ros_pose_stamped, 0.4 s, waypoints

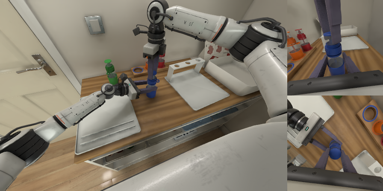R 530 -220 1026, 0 0 -100, 65 -76 0, 42. L 530 -223 945, 14 -95 -27, -99 -15 0, 57. Base. Head -20 49. Camera 143 -27 1340, 62 -23 -75, -34 -94 0
right_pose: {position: {x: 0.5299, y: -0.2201, z: 1.0255}, orientation: {x: -0.939, y: -0.344, z: -0.001, w: 0.001}}
right_gripper: {position: 0.0422}
left_pose: {position: {x: 0.5301, y: -0.2228, z: 0.9454}, orientation: {x: 0.604, y: -0.520, z: 0.457, w: 0.396}}
left_gripper: {position: 0.0569}
base: {forward: 0.0000, left: 0.0000, turn_left: 0.000}
head: {pan: -0.351, tilt: 0.849}

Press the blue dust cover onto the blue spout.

right_pose: {position: {x: 0.5292, y: -0.2199, z: 1.0245}, orientation: {x: -0.939, y: -0.345, z: 0.001, w: 0.005}}
right_gripper: {position: 0.0562}
left_pose: {position: {x: 0.5303, y: -0.2232, z: 0.9454}, orientation: {x: 0.604, y: -0.521, z: 0.457, w: 0.394}}
left_gripper: {position: 0.0719}
